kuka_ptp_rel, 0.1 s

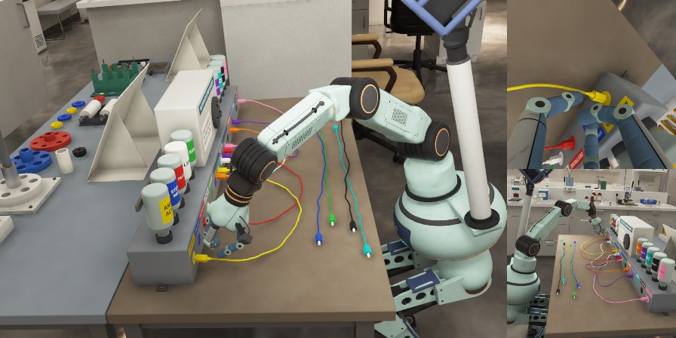R joints -40 37 53 -33 63 58, 627 364 70, 46 -8 -88, 87 -15 47, 21, tips 0 -23 146, -10 -5 126, -18 10 146. Torso joints 12. Base. Camera 560 1313 767, -4 -88 -47, -99 9 -9

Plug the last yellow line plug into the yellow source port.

PTP_REL {A1 0.03, A2 -0.18, A3 0.58, A4 -0.27, A5 -0.80, A6 0.36}
GRIP(7.3)
SET_thumb({thumb_x 0.0, thumb_y 5.0, thumb_z -1.0})
SET_index({index_x 11.0, index_y 6.0, index_z -10.0})
SET_middle({middle_x -1.0, middle_y 1.0, middle_z -17.0})
